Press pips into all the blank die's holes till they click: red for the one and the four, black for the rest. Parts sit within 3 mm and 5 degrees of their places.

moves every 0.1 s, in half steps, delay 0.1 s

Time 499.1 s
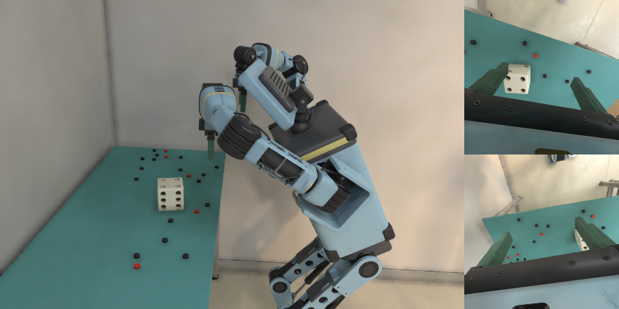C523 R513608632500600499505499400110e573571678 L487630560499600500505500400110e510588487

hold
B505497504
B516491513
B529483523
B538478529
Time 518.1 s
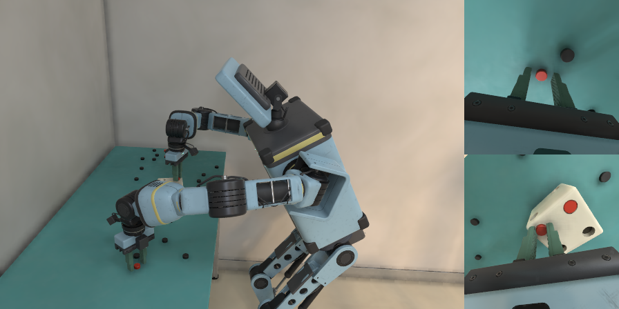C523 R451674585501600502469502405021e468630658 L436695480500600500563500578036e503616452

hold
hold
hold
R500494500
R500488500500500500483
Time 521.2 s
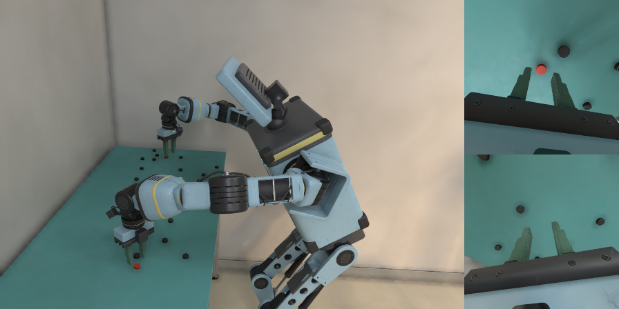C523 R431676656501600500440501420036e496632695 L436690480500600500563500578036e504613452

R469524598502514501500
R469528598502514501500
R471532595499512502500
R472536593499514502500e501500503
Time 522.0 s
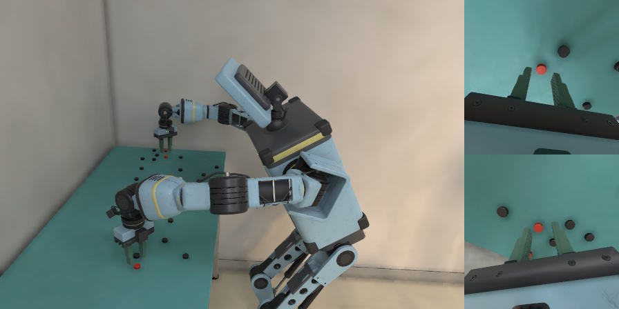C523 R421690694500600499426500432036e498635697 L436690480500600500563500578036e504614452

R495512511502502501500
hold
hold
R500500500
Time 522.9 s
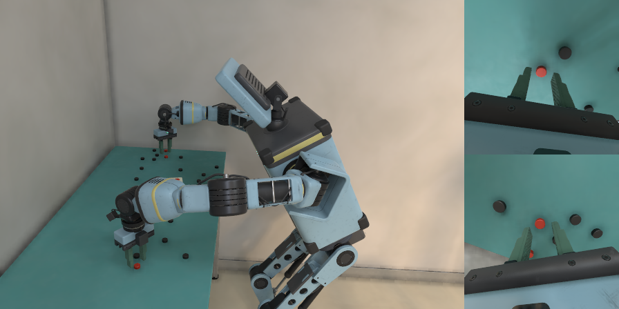C523 R420692696500600500426500433036e497635696 L436694480500600500563500578036e504616452

hold
L500502500
L500500500500500500474
hold
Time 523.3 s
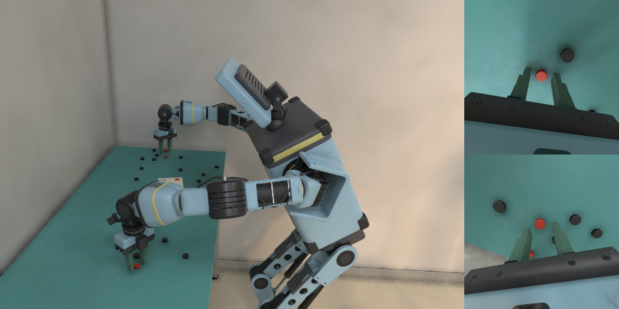C523 R420692696500600500426500433036e497635696 L436696480500600500563500578036e503617452

hold
hold
L500496500
L500484500
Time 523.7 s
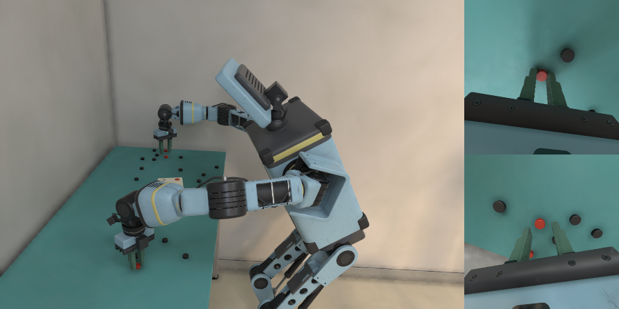C523 R420692696500600500426500433036e497635696 L436696480500600500563500578018e503617452

L499468506
L501448534e497466514
L503434562
L503436580
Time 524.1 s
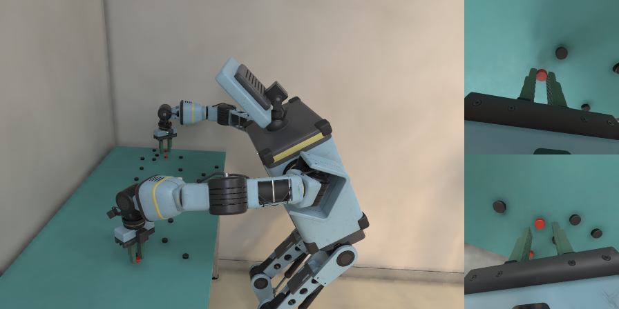C523 R420692695500600500426500433036e497635696 L436687485500600500563500578018e503610455

L505448589
L504456596
L504462596
L505468598e479474556
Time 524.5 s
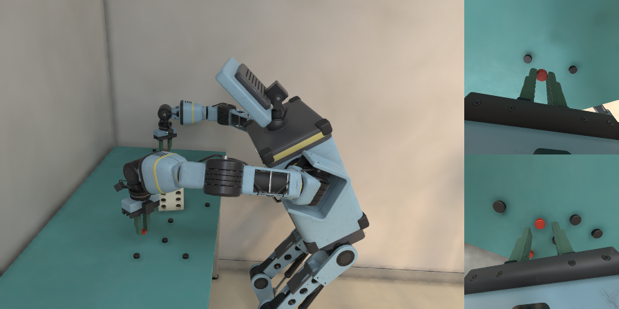C523 R420692696500600500426500433036e497635696 L437675505500600499563500578018e499605464

L504470600
L505476603
L505480603
L505484603
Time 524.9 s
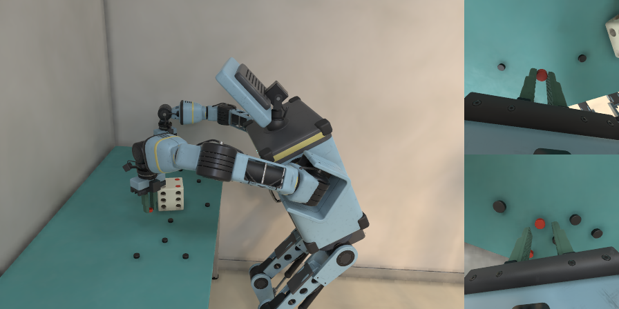C523 R420692696500600500426500433036e497635696 L438669527500600499563500578018e494601479

L505488603
L505494603e483498579
L505498603e486502582
L504502596e488510579
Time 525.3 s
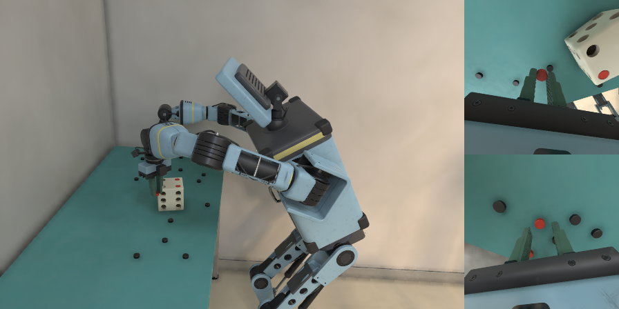C523 R420692696500600500426500433036e497635696 L439667550500600499563500578018e490601497

L505506585e493510572
L503506562
L502504537
L501502516
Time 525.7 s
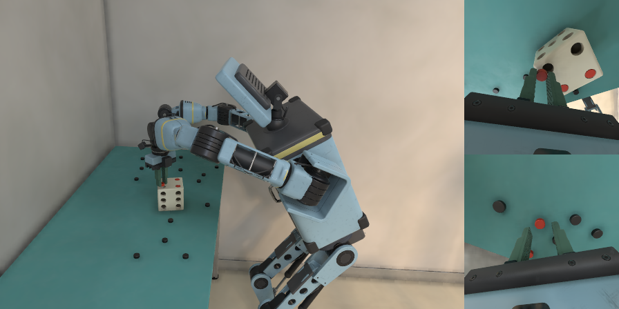C523 R420692696500600500426500433036e497635696 L440668567500600499563500578018e489603509

hold
hold
R504510502 L500504500499500502500
R505518503 L500510500
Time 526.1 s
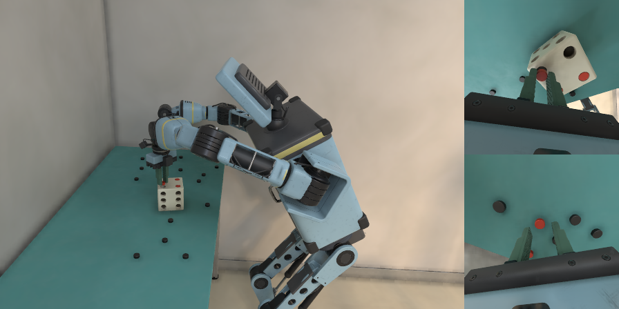C523 R420692696500600500426500433036e497635696 L440668568500600500563500578018e489603509

R504522502 L500514500497508501500
R500524500 L500516500497518501500
R500520500 L500512500500526500500
R500512500 L500506500502530501500
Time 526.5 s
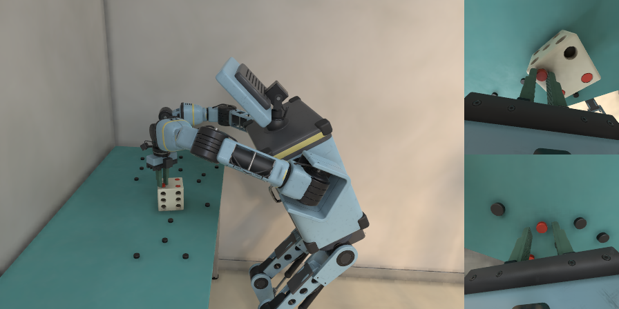C523 R421697696500600500426500433036e498637696 L440671568499600498570502572018e488604509

L500506500500520500500
hold
R500500500 L500500500
hold
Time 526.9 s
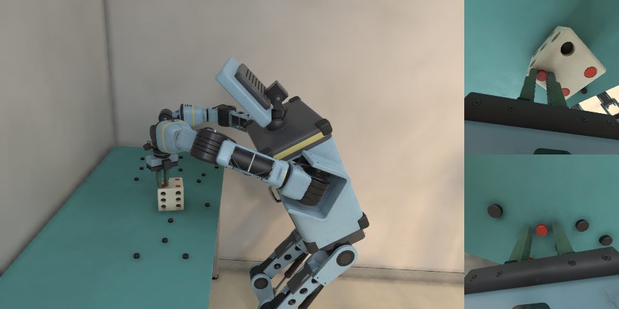C523 R421698696500600500426500433036e498637696 L440672568499600498578502563018e488605509

R500500500500500500474 L500500500500500500510
L500500500500500500506
hold
hold
hold
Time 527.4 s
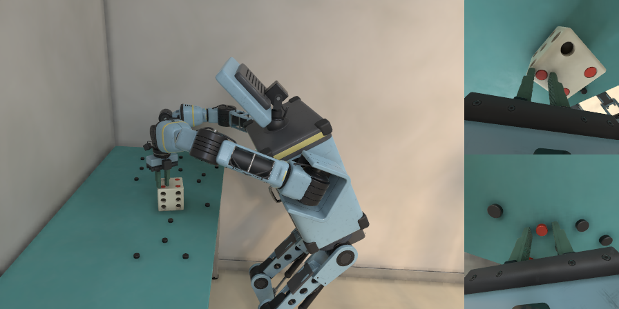C523 R421698696500600500426500433036e498637696 L440672568499600498578502563024e488605509

hold
hold
hold
R498498499
R500484500 L500494500
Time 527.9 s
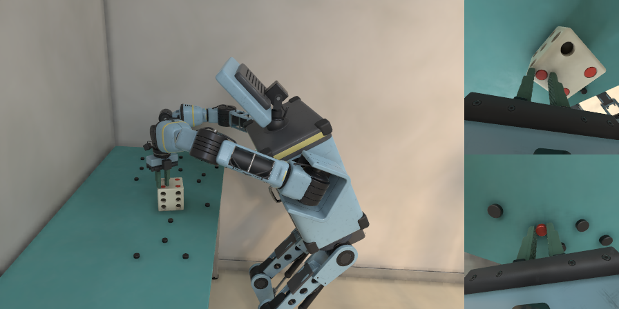C523 R421698696500600500426500433018e498637696 L440672568499600498578502563024e488605509

R501466494 L500488500500500500484
R506450465
R511440432 L500502500
R516442414 L501514498
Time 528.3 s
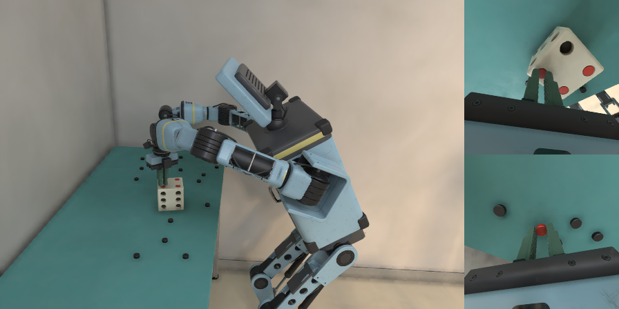C523 R422690690500600500426500433018e499634697 L440670568499600498578502563007e488605509

R515450407 L501524498
R517460403 L500524500
R516466401 L500528500
R512472399 L498516499
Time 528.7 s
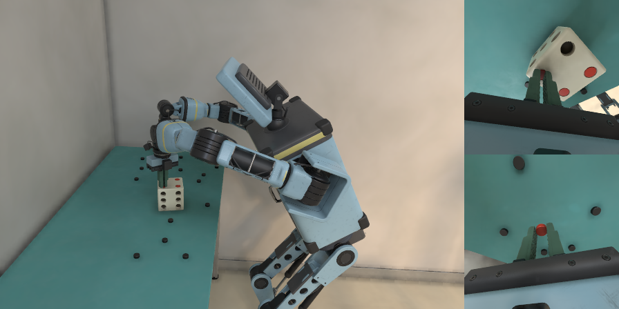C523 R425679670499600500426500433018e496632695 L440672568498600499577502563007e488605508

R511476401 L498500495
R512478399e469488473 L491476473
R516478396 L482454446500500500529
R518480395 L476452426
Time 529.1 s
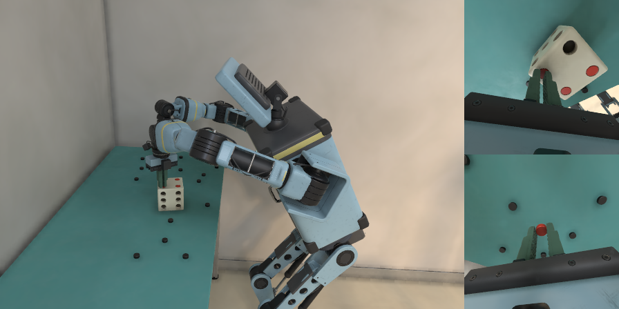C523 R428673647500600500426500433018e489630689 L439668564499600499578502563007e488603504

R518484397 L472466417
R515488398 L469478413
R514490395 L470488412501500498500
R514492395e459490444 L471496410
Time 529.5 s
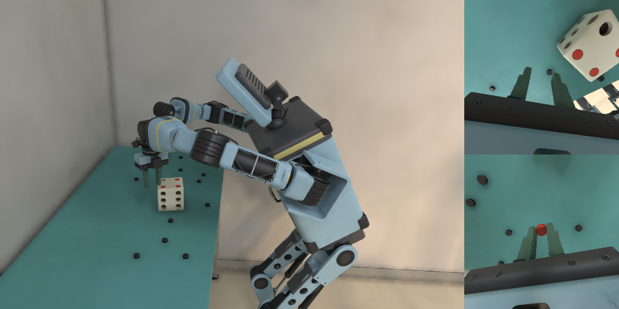C523 R431670624500600500426500433018e480630679 L433662546499600499578501563036e490602492

R516494396e460488440 L470502412
R516496396 L472508417500500500500e505508462
R516502396 L476514428e504510469
R515504402 L484512447e502508479
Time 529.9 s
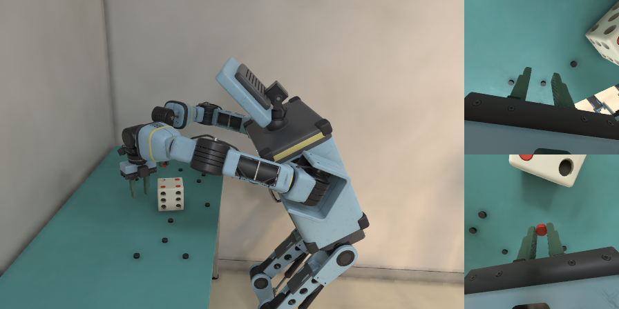C523 R435669600500600500426500433018e471627664 L426662527500600500578500563036e491604484

R513506415 L491510469
R508504439 L495502487500500500500
R504506464 L499502497
R504502484
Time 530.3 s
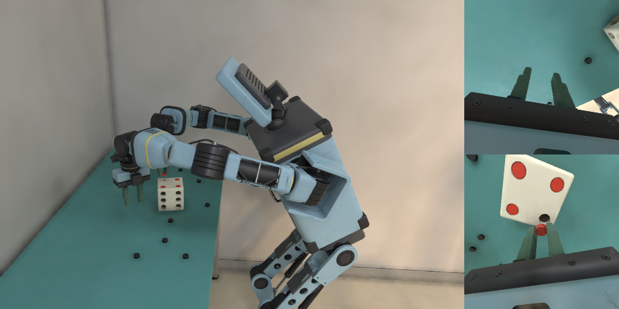C523 R437670584500600500426500433018e467628653 L424664520500600500578500563036e491605482

hold
R500500500
hold
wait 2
R500506500501500498500
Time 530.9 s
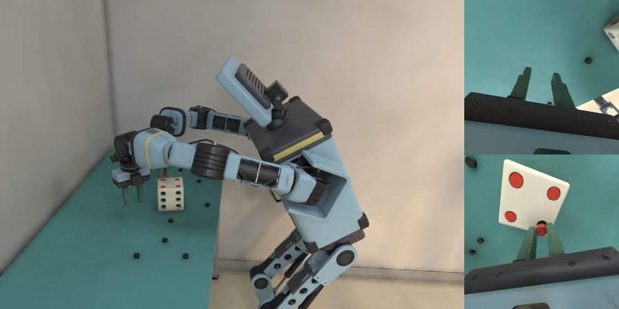C523 R437670582500600500426500433018e467628652 L424664521500600500578500563036e491605482

R498514499
R498518499501508498500
R500516500500516500500
R500510500500526500500
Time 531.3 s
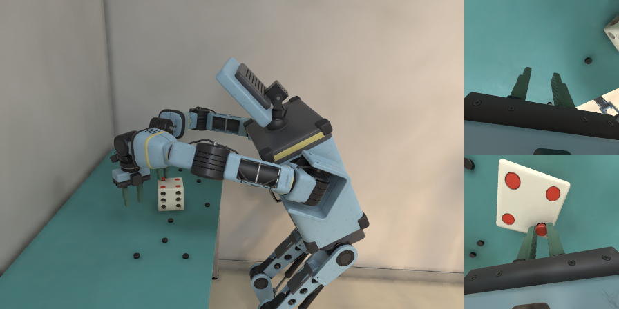C523 R437674582501600500422501438018e466629652 L424664521500600500578500563036e491605482

R500506500500530500500
R500502500500520500500
hold
hold
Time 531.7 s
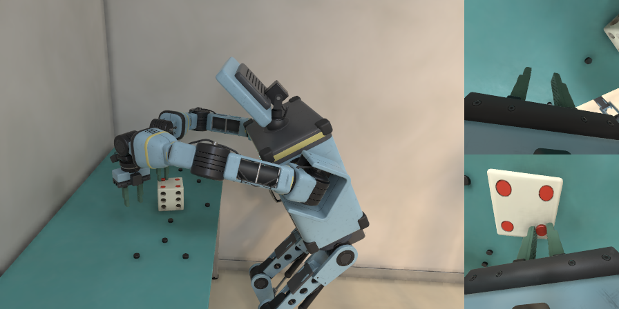C523 R437674582501600500414501450018e466630652 L424664521500600500578500563036e491605482

R500500500500500500510
R500500500500500500506
hold
hold
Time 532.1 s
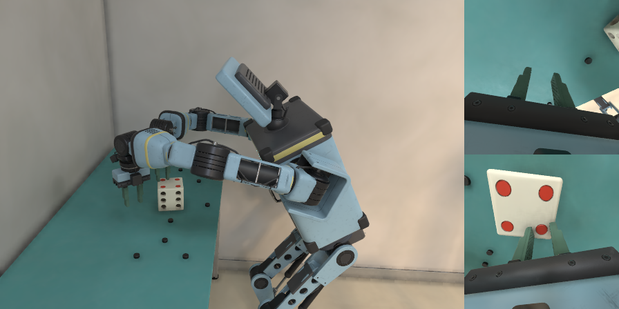C523 R437674582501600500414501450024e466630652 L424664521500600500578500563036e491605482

hold
R500494500
R500488500500500500484
hold
R500500500
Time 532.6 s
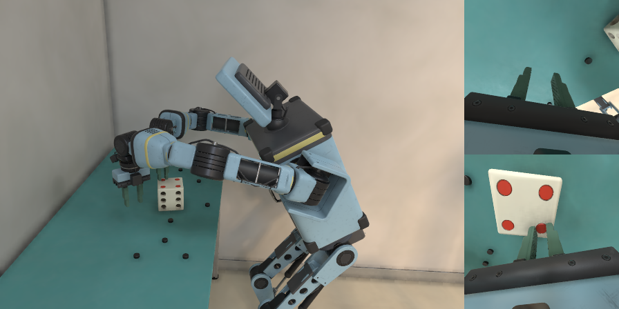C523 R437673582501600500414501450007e466629652 L424664521500600500578500563036e491605482

R500512500
R500520500
R500522500
R500526500
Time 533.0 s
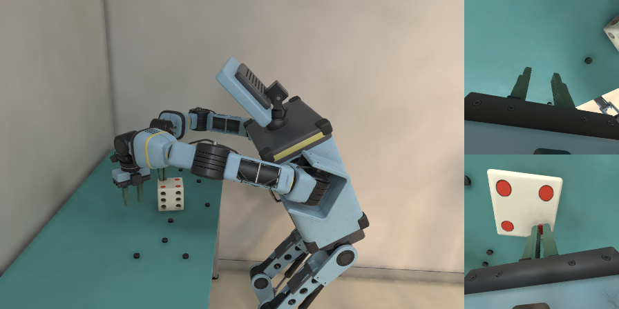C523 R437674582501600500414500450007e466630652 L425664521500600500578500563036e491605482

R500526500
hold
hold
hold
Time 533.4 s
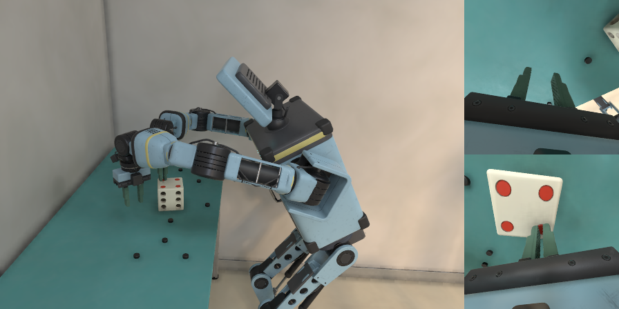C523 R437674582501600500414501450007e466630652 L425664521500600500578500563036e491605482

R500512500 L500496487
R500496500502502501500 L505494471
R506480496509508504500 L512502448
R512466488516514508540e495458471 L519516429
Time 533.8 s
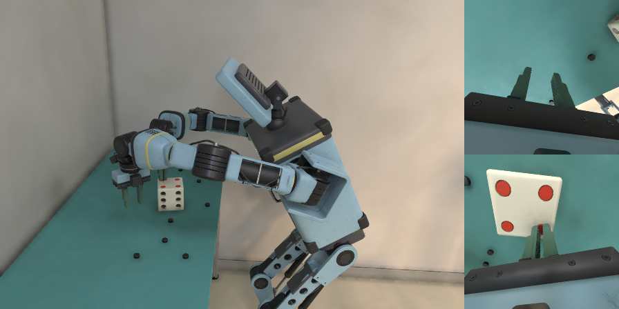C523 R437672582500600503412501452007e466628651 L426664514500600500578500563036e493605476

R518468482522518509540e495442460 L522534424
R521478479522522509540e496440454 L520550432
R521490479522522509540e499450448 L517564444
R523498480524520510540e502452443 L512570453
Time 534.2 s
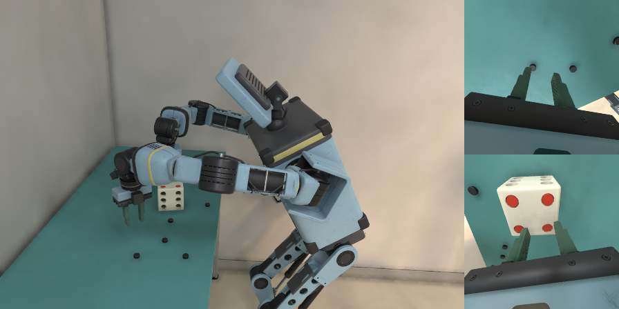C523 R442667578495598520406502466057e465616641 L430674499500600500578500563036e498608464

R521504479522520509540e503460444 L509570464
R520510483519518507539e504468446 L509570473
R512510488513512504500e505476462 L505550485
R508506493507506504500e504482473 L502528492
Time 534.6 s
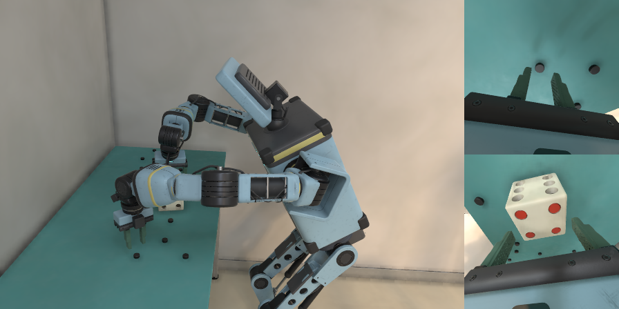C523 R446669574493593535402500479110e466609630 L432688493500600500578500563036e499614459

R504506497504504502500e502494487 L502514496
R500500500e501496494
hold
hold
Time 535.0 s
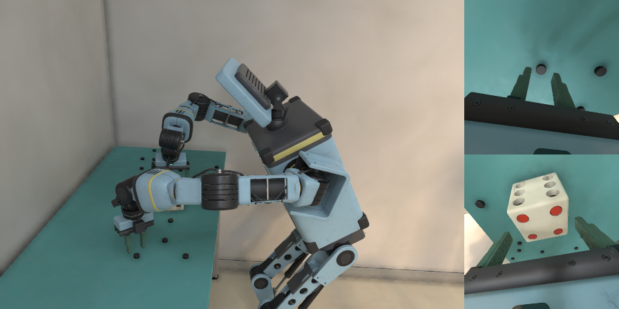C523 R446669574493593537402500481110e467607628 L432690493500600500578500563036e499615459

R499510502
R498524504
R496546507
R497560510
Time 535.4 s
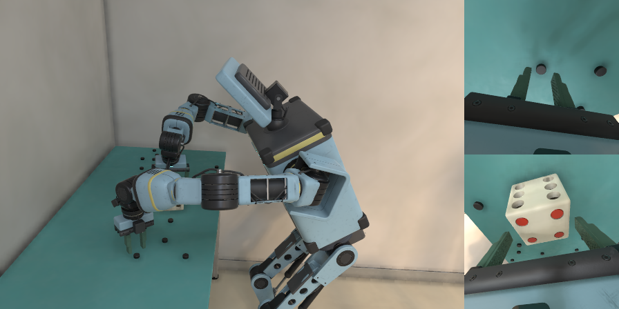C523 R446675574493593537402500481110e466610628 L432690493500600500578500563036e499615459

R498562513
R497554510
R499538506
R498522504
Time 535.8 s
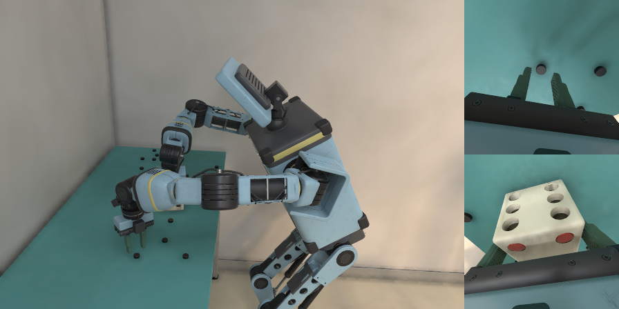C523 R446686577493593537402500481110e464617630 L432690493500600500578500563036e499615459

R499508502
hold
R500500500500500500475
hold
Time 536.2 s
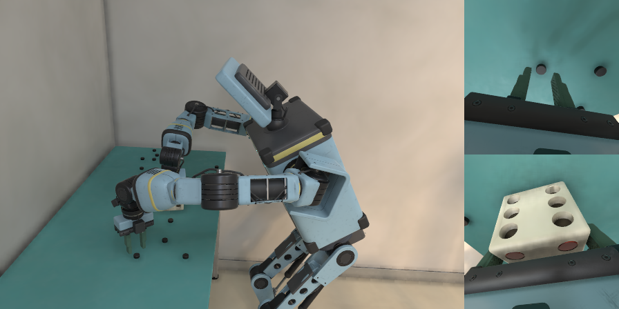C523 R445687577493593537402500481101e464617630 L432690493500600500578500563036e499615459

hold
hold
R500498500
R500490500496500498500
R500482500492500498500
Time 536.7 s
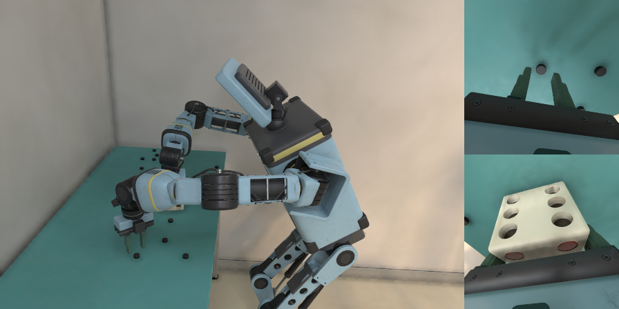C523 R445687577494593536402501481100e464617630 L432690493500600500578500563036e499615459

R500476500481500497500
R501474498471500495500
R501470498465500494500
R501472498465500494500
